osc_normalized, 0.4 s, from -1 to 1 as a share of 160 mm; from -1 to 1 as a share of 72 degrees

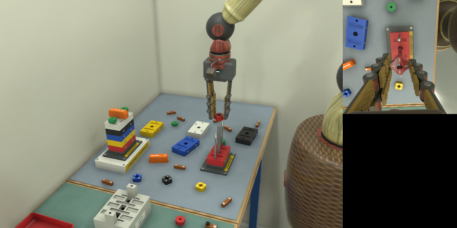R 425 7 197, 0 -2 -100, -100 10 0, 31. Camera 243 1006 705, 29 -84 -45, -95 -30 -5

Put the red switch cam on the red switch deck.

[-0.006, 0.006, -0.061, 0.000, 0.000, 0.000, 0.66]
